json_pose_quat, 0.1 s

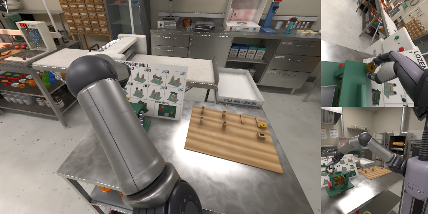R 405 -606 161, 0 2 -100, 78 -62 -1, 19, tips 11 25 103, 20 59 105, 6 55 104, -8 34 52. Base. Head -78 40. Camera 67 -85 596, 16 -75 -64, -98 -21 0
{"arm": {"position": [0.405, -0.606, 0.161], "rotation": [0.009, -0.901, -0.434, -0.003], "gripper": 0.019, "thumb": [0.011, 0.025, 0.103], "index": [0.020, 0.059, 0.105], "middle": [0.006, 0.055, 0.104], "ring": [-0.008, 0.034, 0.052]}, "base": [0.000, 0.000, 0.000], "head": [-1.360, 0.699]}

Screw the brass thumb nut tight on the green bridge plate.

{"arm": {"position": [0.406, -0.607, 0.162], "rotation": [0.005, -0.988, -0.155, 0.000], "gripper": 0.004, "thumb": [0.016, 0.047, 0.094], "index": [0.018, 0.047, 0.102], "middle": [0.005, 0.046, 0.101], "ring": [-0.008, 0.034, 0.050]}}
